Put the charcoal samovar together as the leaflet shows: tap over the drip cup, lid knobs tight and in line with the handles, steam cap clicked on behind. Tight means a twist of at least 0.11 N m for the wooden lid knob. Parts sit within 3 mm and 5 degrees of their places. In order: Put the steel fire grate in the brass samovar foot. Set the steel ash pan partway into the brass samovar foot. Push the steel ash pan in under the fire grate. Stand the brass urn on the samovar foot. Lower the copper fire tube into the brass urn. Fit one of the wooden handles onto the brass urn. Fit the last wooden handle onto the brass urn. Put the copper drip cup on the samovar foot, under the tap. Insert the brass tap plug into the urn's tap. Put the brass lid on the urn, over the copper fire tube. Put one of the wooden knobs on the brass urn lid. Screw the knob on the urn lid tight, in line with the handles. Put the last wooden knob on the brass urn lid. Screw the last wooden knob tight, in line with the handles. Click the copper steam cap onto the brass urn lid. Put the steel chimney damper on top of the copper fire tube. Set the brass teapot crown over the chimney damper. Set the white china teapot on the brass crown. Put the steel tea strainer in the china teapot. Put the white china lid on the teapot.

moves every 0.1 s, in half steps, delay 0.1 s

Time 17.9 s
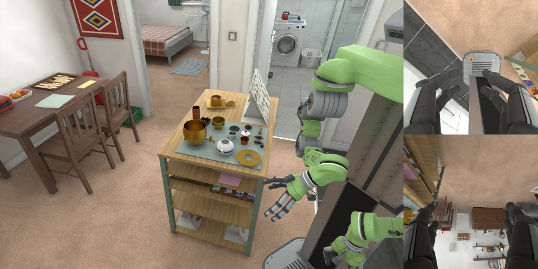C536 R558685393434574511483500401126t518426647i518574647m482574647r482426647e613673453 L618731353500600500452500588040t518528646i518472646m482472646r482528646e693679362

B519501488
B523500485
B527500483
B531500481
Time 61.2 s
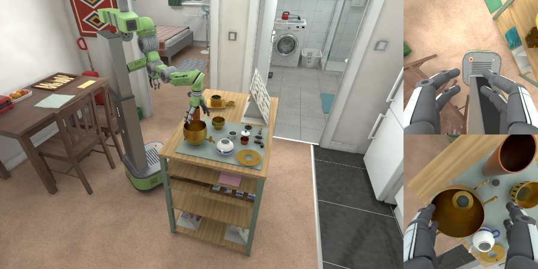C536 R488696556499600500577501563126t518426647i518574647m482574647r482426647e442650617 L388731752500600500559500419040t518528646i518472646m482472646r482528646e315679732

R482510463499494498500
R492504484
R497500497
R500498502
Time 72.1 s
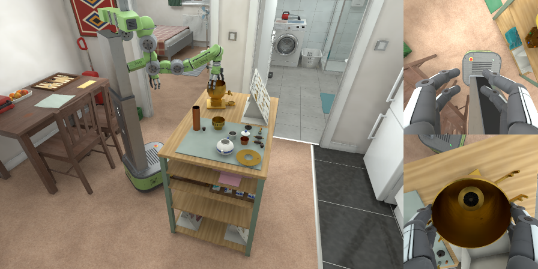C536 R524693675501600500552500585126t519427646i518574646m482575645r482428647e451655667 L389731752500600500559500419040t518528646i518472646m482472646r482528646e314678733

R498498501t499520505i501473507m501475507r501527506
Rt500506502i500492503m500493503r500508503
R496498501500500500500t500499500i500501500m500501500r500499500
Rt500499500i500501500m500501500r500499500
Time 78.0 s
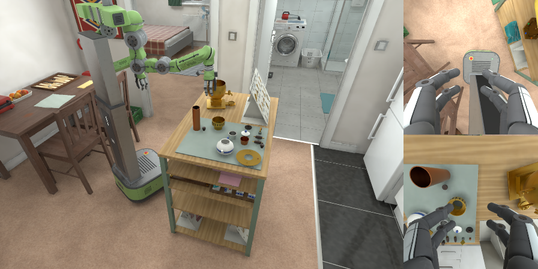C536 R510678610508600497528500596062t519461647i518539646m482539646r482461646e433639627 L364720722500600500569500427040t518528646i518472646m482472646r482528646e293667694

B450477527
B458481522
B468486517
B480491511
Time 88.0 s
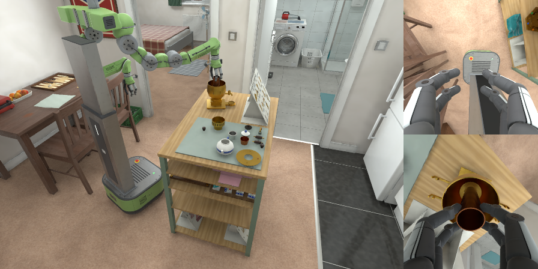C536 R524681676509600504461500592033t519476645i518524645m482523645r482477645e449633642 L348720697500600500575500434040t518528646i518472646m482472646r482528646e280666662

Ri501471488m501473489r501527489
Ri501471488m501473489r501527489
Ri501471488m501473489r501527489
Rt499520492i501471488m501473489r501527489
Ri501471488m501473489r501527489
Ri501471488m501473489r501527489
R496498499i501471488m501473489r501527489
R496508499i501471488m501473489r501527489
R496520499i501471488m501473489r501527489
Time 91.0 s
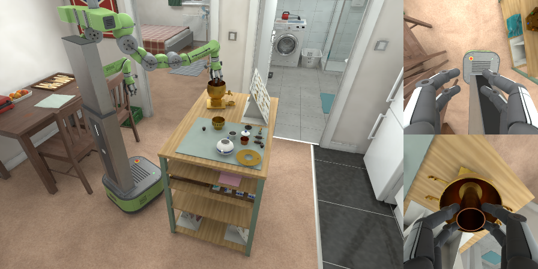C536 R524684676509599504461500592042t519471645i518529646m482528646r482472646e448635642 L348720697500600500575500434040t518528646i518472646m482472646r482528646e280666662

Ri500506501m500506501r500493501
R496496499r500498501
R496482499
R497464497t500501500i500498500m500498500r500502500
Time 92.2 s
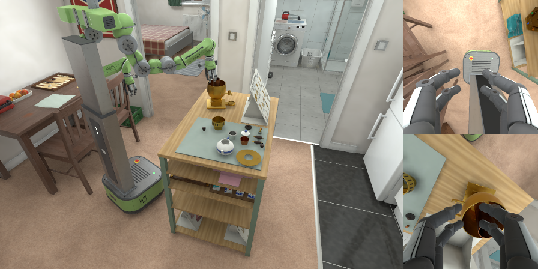C536 R511678659507600506472497596031t518477646i518524646m482523646r482477646e438641631 L348720697500600500575500434040t518528646i518472646m482472646r482528646e280666662

R434534414500518508500i500503502m500503502
R434538414500520508500t500495502i500506502m500506502
R434538414502520507500e432518459 Le500502500
R432538414502518507500e431516461
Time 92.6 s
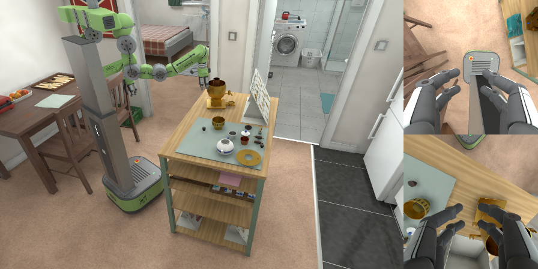C536 R498685641505600506485495599028t518478647i518522647m482521647r482480646e424649622 L348720697500600500575500434040t518528646i518472646m482472646r482528646e280666662

R432536414501518506500e436518466
R432538414501518506500e439522473
R434538414501520506500e438520475
R434540414501520506500e439520481
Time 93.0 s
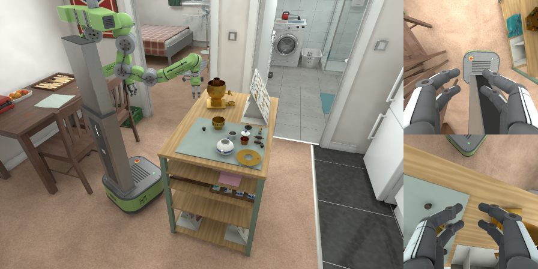C536 R483693622502600508500492600029t518478647i518522646m482522646r482479646e407654613 L348720697500600500575500434040t518528646i518472646m482472646r482528646e280667662

R433540418501520506500e438518485
R431542420499518504500e438516491
R426542421497518503500
R424544424495520503500
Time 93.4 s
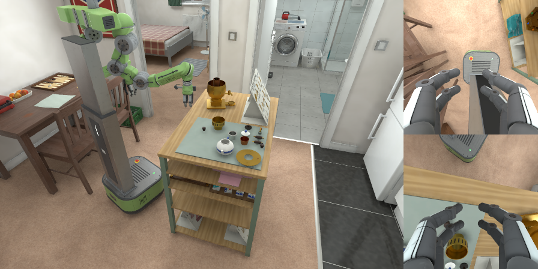C536 R471700607500600509512491599029t518478647i518522646m482522646r482479646e397657611 L348720697500600500575500434040t518528646i518472646m482472646r482528646e280667662

R422544430494520501500
R421544436492520500500
R425540445490518500500
R435536454490516500500
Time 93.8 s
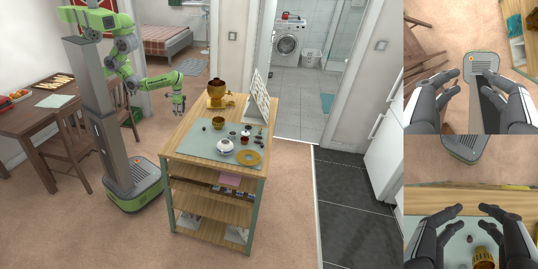C536 R456709592501600506526494596029t518478647i518522646m482522646r482479646e383661613 L348720697500600500575500434040t518528646i518472646m482472646r482528646e280667662

R449528463492512500500
R465520475494510501500
R480512487
R493506496498502500500
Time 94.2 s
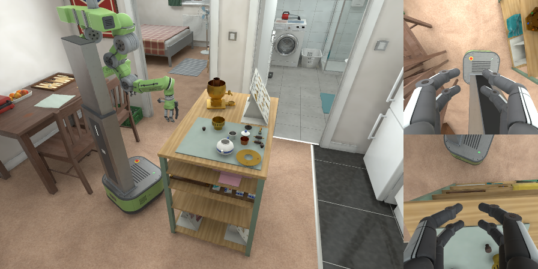C536 R445714584502600500535499594029t518478647i518522646m482522646r482479646e375663618 L348720697500600500575500434040t518528646i518472646m482472646r482528646e280667662

R498500500
hold
hold
B499499501
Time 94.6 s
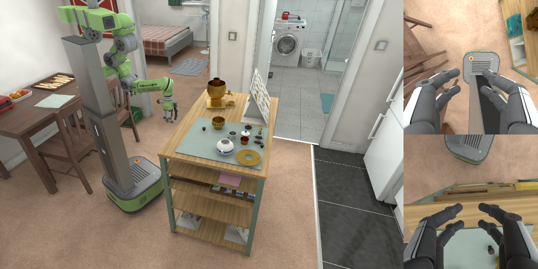C536 R444715584503600500536499593029t518478647i518522646m482522646r482479646e374664618 L348720697500600500575500434040t518528646i518472646m482472646r482528646e280667662

B496498503
B493497506
B489496508
R499500496 B485494511
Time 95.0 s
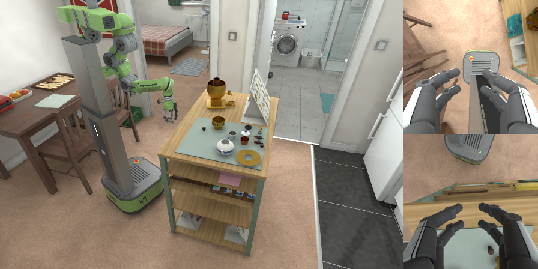C536 R444715584503600499534500594029t518478647i518522646m482522646r482479646e374664617 L347720695500600500576500435040t518528646i518472646m482472646r482528646e279667660

B482492513
R499500496500500500500 B479490516
R499500498 B476489519
B472488522
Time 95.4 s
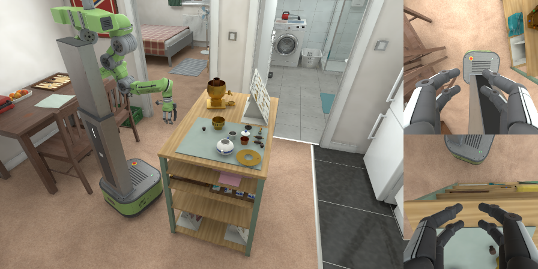C536 R443715579503600499530500595029t518478647i518522646m482522646r482479646e372664609 L341720686500600500579500439040t518528646i518472646m482472646r482528646e275667647

B469486523
B466484526
B463483528
B460482531
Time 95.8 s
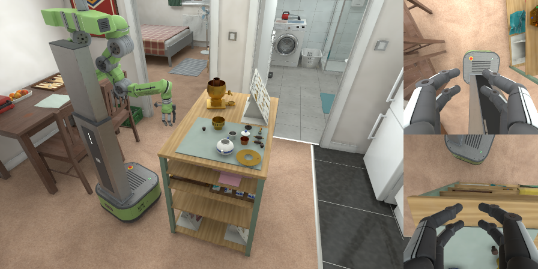C536 R442715574503600499524500597029t518478647i518522646m482522646r482479646e369664601 L334720674500600500583500444040t518528646i518472646m482472646r482528646e271667634

B457480533
B455479535
B452478537
B450476539
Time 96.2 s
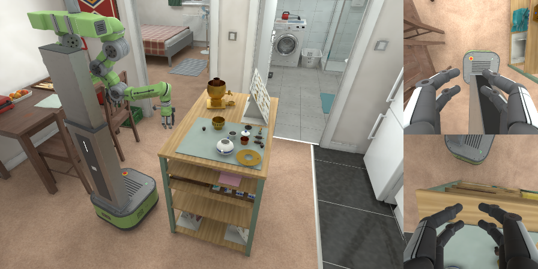C536 R442715565503600500515500599029t518478647i518522646m482522646r482479646e367664585 L324720655500600500588500452040t518528646i518472646m482472646r482528646e266667609

B447475541
B445474542
B442473544
B440471546
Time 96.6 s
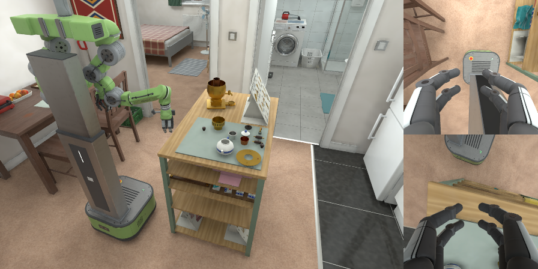C536 R443715555503600500503500600029t518478647i518522646m482522646r482479646e366664567 L315720630500600500593500463040t518528646i518472646m482472646r482528646e263667579

B439470548
B437470549
B435469550
B433468551
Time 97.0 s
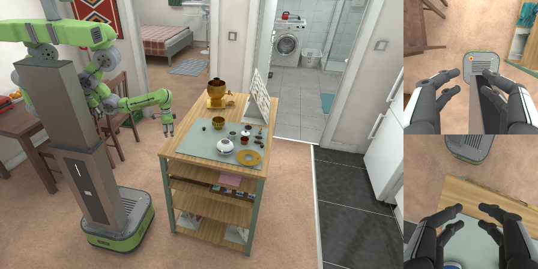C536 R445715543503600500489500599029t518478647i518522646m482522646r482479646e368664544 L309720600500600500597500476040t518528646i518472646m482472646r482528646e264667542

B433467552
B432466554
B431466555
B429465555
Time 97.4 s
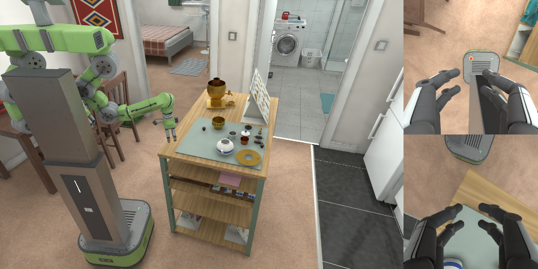C536 R450715530503600501474500597029t518478647i518522646m482522646r482479646e373664520 L306720566500600500600500491040t518528646i518472646m482472646r482528646e270667503

B428465555
B428465556
B428465556
B427465557
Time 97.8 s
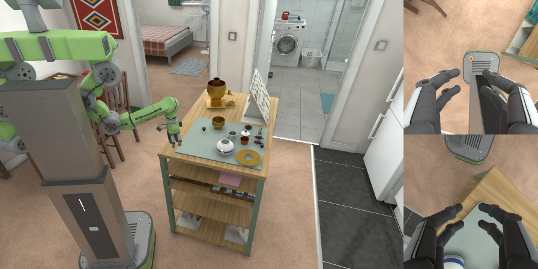C536 R458715516502600501457500590029t518478647i518522646m482522646r482479646e385664490 L310720526500600500600500509040t518528646i518472646m482472646r482528646e288667453

B427464557
B428464556
B428464556
B428465556
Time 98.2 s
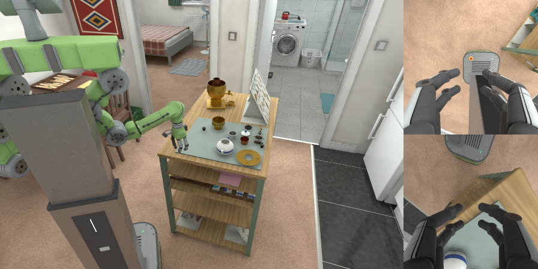C536 R466715507502600502445500583029t518478647i518522646m482522646r482479646e396664473 L318720495500600500597500523040t518528646i518472646m482472646r482528646e304667424

B428465556
B429466555
B430466554
B431467553
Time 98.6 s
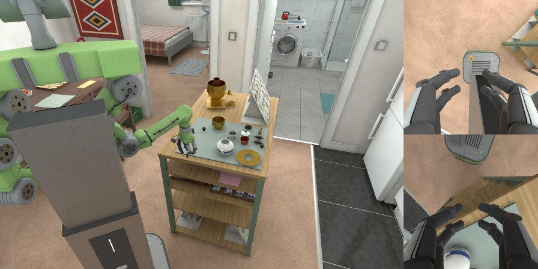C536 R478715496502600502431500572029t518478647i518522646m482522646r482479646e417664448 L334720458500600500592500540040t518528646i518472646m482472646r482528646e337667382

B432467553
B434468552
B435468551
B436469549
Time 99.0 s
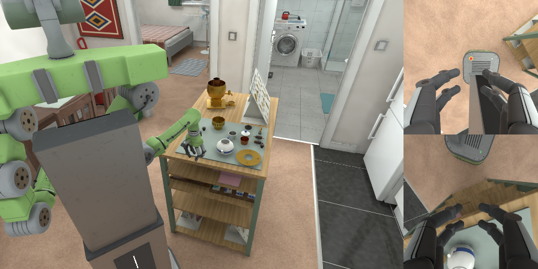C536 R489715489501600502421500561029t518478647i518522646m482522646r482479646e436664433 L353720430500600500585500553040t518528646i518472646m482472646r482528646e366667356

B438470548
B440471547
B442472545
B444473543
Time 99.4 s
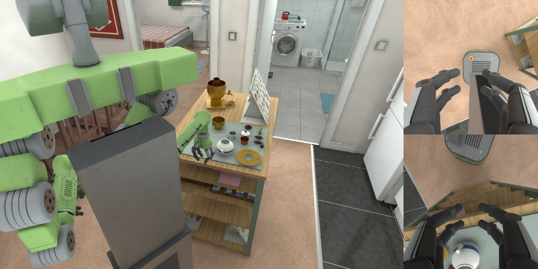C536 R498715485501600502414500551029t518478647i518522646m482522646r482479646e450664424 L371720410500600500578500563040t518528646i518472646m482472646r482528646e389667340

B446475541
B449476540
B451477538
B454478536
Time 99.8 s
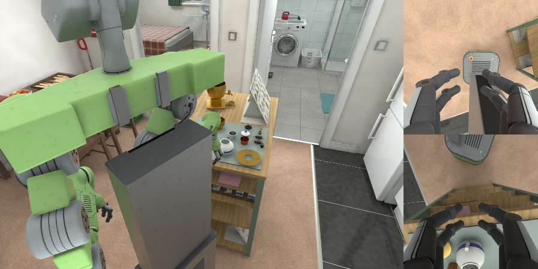C536 R508715482501600503409500541029t518478647i518522646m482522646r482479646e468664415 L390720393500600500570500572040t518528646i518472646m482472646r482528646e418667325

B456480533
B459482531
B462483529
B465484527
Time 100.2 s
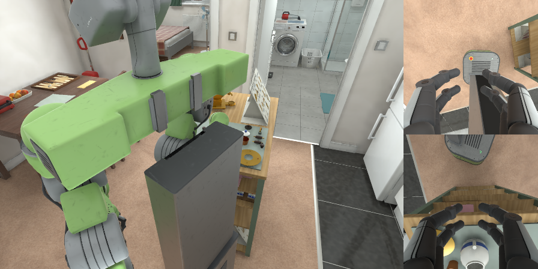C536 R517715480500600503405500532029t518478647i518522646m482522646r482479646e483664410 L407720380500600500563500578040t518528646i518472646m482472646r482528646e442667315

B468485525
B471487522
B475489519
B478490517
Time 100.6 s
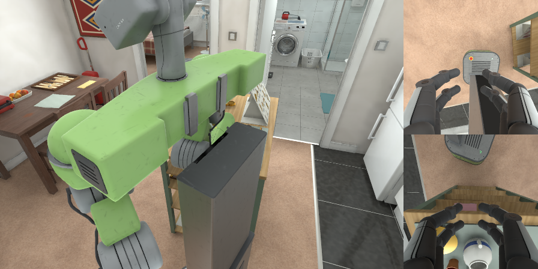C536 R523715480500600503403500525029t518478647i518522646m482522646r482479646e495664407 L421720372500600500557500582040t518528646i518472646m482472646r482528646e460667309

B481491515
B484493512
B488495509
B492496507
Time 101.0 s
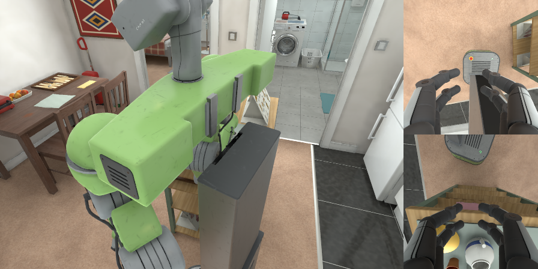C536 R526715479500600503402500522029t518478647i518522646m482522646r482479646e502664406 L428720368500600500554500584040t518528646i518472646m482472646r482528646e472667306

B495498504
hold
hold
hold
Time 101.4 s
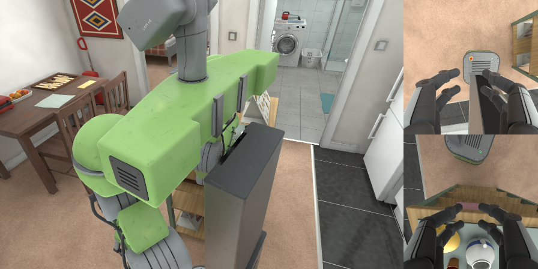C536 R527715479500600503402500521029t518478647i518522646m482522646r482479646e504664405 L430720367500600500553500585040t518528646i518472646m482472646r482528646e475667305

hold
hold
hold
hold
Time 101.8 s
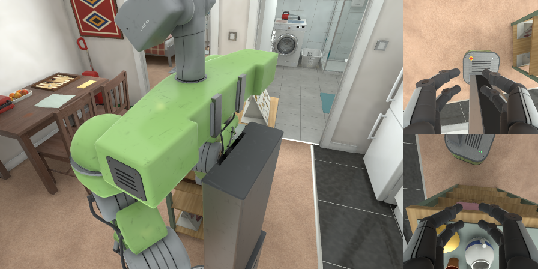C536 R526715479500600503402500521029t518478647i518522646m482522646r482479646e504664405 L430720367500600500553500585040t518528646i518472646m482472646r482528646e475667306

B498499502
B494498506
B489496510
B485494513
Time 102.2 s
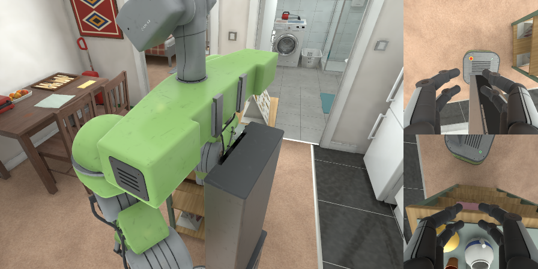C536 R526715480501600502402500520029t518478647i518522646m482522646r482479646e504664405 L431720366500600500552500585040t518528646i518472646m482472646r482528646e476667305

B482493516
B478491520
B474490524
B471488527
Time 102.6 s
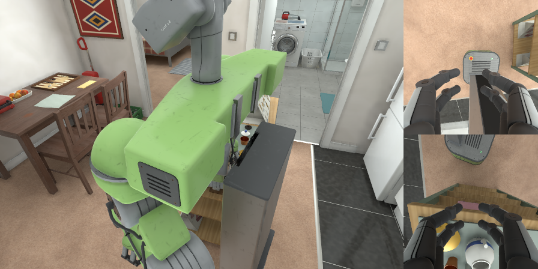C536 R530715479500600503401500514029t518478647i518522646m482522646r482479646e512664404 L441720361500600500547500588040t518528646i518472646m482472646r482528646e491667302

B467487530
B464485533
B460483537
B457482540
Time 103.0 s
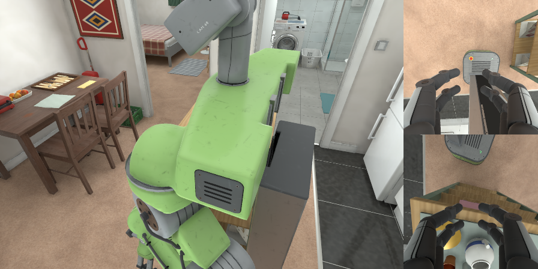C536 R534715479500600503400500504029t518478647i518522646m482522646r482479646e524664402 L457720353500600500539500592040t518528646i518472646m482472646r482528646e512667299

B454481543
B451479545
B448478548
B445477550
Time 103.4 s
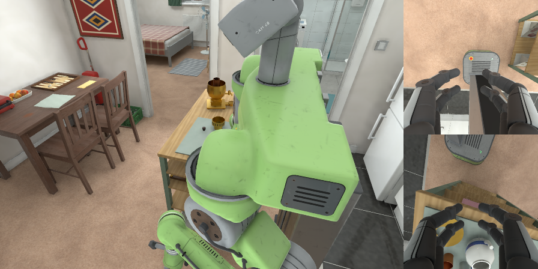C536 R540715480500600503400500493029t518478647i518522646m482522646r482479646e536664402 L477720346500600500528500596040t518528646i518472646m482472646r482528646e534667298

B443475553
B441474555
B439473558
B437472559
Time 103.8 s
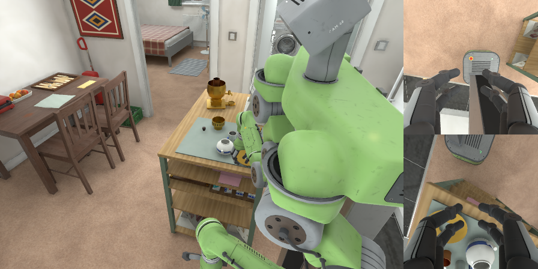C536 R548715482499600503403500476029t518478647i518522646m482522646r482479646e560664405 L510720339500600500511500599040t518528646i518472646m482472646r482528646e578667303

B434471561
B432471562
B431470564
B431469565
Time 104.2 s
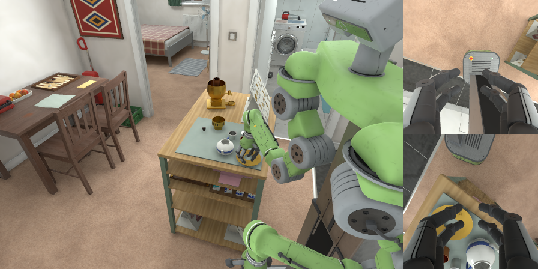C536 R556715485499600502408500461029t518478647i518522646m482522646r482479646e576664410 L540720338500600500496500600040t518528646i518472646m482472646r482528646e607667311

B430468566
B429468566
B428468567
B427468568
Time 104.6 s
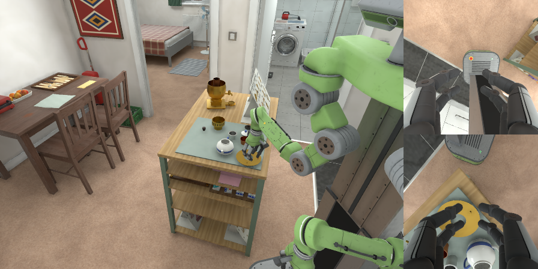C536 R563715491498600502417500445029t518478647i518522646m482522646r482479646e598664421 L576720343500600500477500597040t518528646i518472646m482472646r482528646e646667329

B427468568
B427467568
B428468567
B429469566
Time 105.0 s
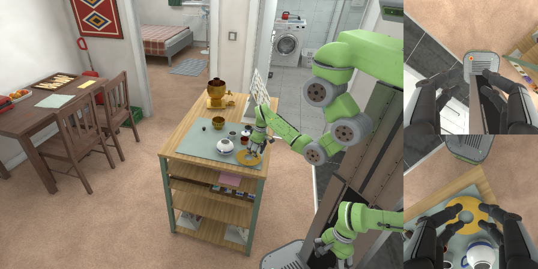C536 R571715497498600502429500430029t518478647i518522646m482522646r482479646e618663435 L612720355500600500458500591040t518528646i518472646m482472646r482528646e684666356

B430468566
B431468565
B432469564
B432469563
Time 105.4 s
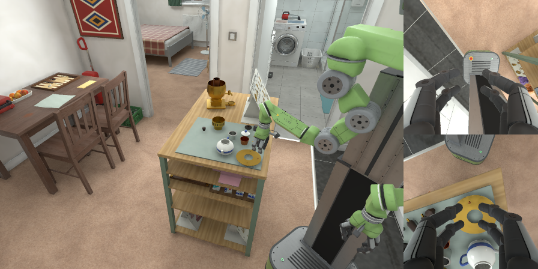C536 R575715507498600501445500416029t518478647i518522646m482522646r482479646e636664459 L645720376500600500440500580040t518528646i518472646m482472646r482528646e719667395

B434470562
B435472560
B438474558
B439475557
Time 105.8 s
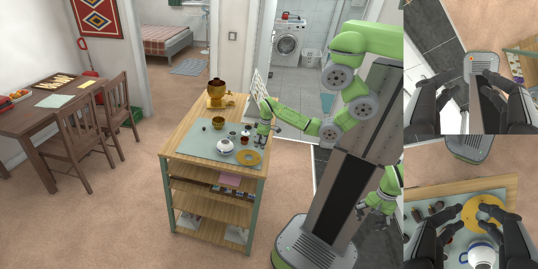C536 R580715516497600501460499408029t518478647i518522646m482522646r482479646e647664478 L670719399499600500428500569040t518528646i518472646m482472646r482528646e739667430

B441476556
B444477552
B447477549
B450478546
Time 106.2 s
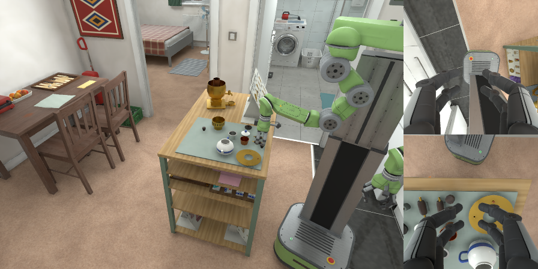C536 R581715522497600500475500403029t518478647i518522646m482522646r482479646e655663496 L689720421500600500418500557040t518528646i518472646m482472646r482528646e751667463

B453479543
B456480540
B459481537
B462483534
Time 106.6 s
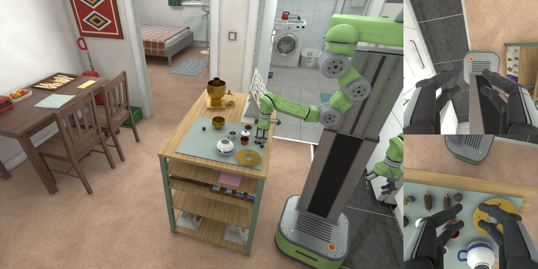C536 R582715527497600500486500401029t518478647i518522646m482522646r482479646e657664507 L700720438500600500412500548040t518528646i518472646m482472646r482528646e757667483

B466485531
B469486528
B473488525
B476490521
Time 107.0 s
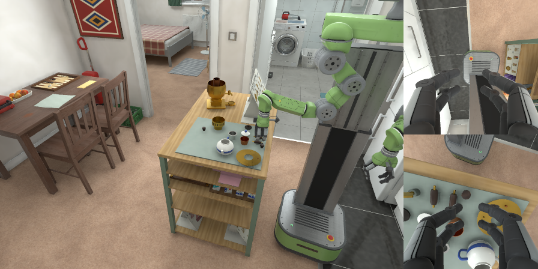C536 R581715532497600500494500400029t518478647i518522646m482522646r482479646e658664519 L706720454500600500408500540040t518528646i518472646m482472646r482528646e760667505

B480492518
B484494514
B488496511
B492497508
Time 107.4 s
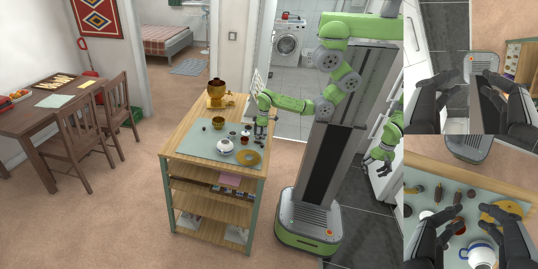C536 R581715535498600500499500400029t518478647i518522646m482522646r482479646e659664526 L710720463500600500406500535040t518528646i518472646m482472646r482528646e761667517

hold
hold
hold
R508508516500508500500
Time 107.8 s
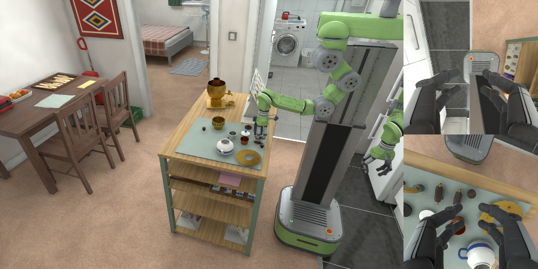C536 R581715535497600500500500400029t518478647i518522646m482522646r482479646e660663528 L711720464500600500406500534040t518528646i518472646m482472646r482528646e761667521

R513518538500516500500
R519530560500524498500
R522536571500530498500
R524536570501530496500
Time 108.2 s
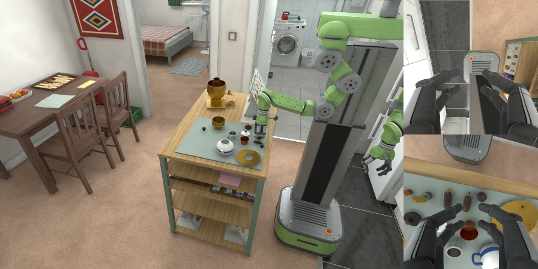C536 R584720546498600499485499401029t518478647i518522646m482522646r482479646e660665525 L711720464500600500406500534040t518528646i518472646m482472646r482528646e761667521

R520530560502526499500
R516522547502520499500
R511516531502514499500
R507510514502508499500
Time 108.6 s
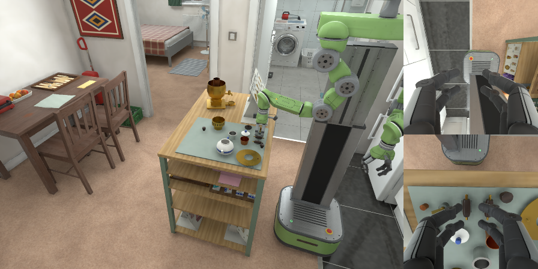C536 R587725557500600500470499405029t518478647i518522646m482522646r482479646e658666523 L711720464500600500406500534040t518528646i518472646m482472646r482528646e761667521

R503504503
hold
hold
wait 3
R501502494
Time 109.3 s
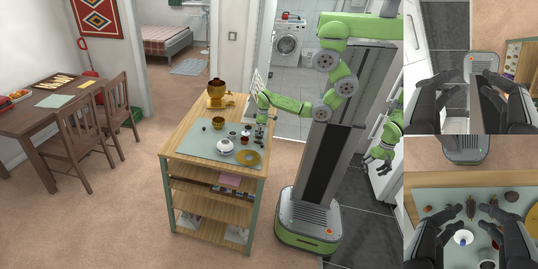C536 R587726558500600500469500405029t518478647i518522646m482522646r482479646e658667523 L711720464500600500406500534040t518528646i518472646m482472646r482528646e761667521

R501504494
hold
R501502496
hold
hold
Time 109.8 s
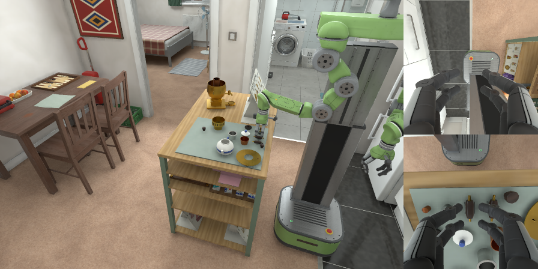C536 R587726557500600500469500405029t518478647i518522646m482522646r482479646e658667523 L711720464500600500406500534040t518528646i518472646m482472646r482528646e761667521

R502510499
R502528500t500501499
R501538502t500506499i500494500m500494500r500505500
R502536500t500505500i500490500m500490500r500509500
